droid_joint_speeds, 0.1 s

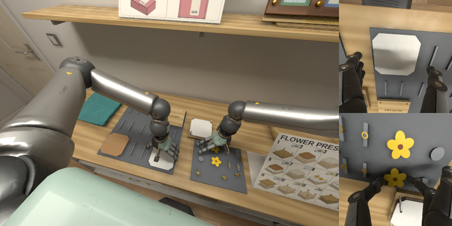R joints 91 23 -118 96 -63 -2 48, 509 -121 36, 0 0 -100, -40 92 -1, 47, tips 0 -34 145, 23 99 132, 0 31 146, -23 99 132. L joints 91 36 -113 127 -71 -13 93, 376 149 73, 1 0 -100, -7 100 0, 126, tips 0 81 141, 23 -80 143, 0 -80 144, -23 -79 143. Torso joints 768. Base. Head 19 49. Camera 130 26 692, 62 21 -75, 32 -95 0

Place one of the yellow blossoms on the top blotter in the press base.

[0.31, 0.05, 0.07, 0.21, -0.16, 0.22, 0.15, 0.75, 0.000, 0.000, 0.000, 0.000, -0.017, 0.013, 0.000, 0.000, 0.000, 0.000, -0.011, 0.011, 0.07, 0.01, 0.04, 0.05, -0.04, 0.07, 0.04, 0.00, 0.000, 0.000, 0.000, 0.000, 0.000, 0.000, 0.000, 0.000, 0.000, 0.000, 0.000, 0.000, -0.032, 0.000, 0.000, 0.00, 0.00, 0.00]
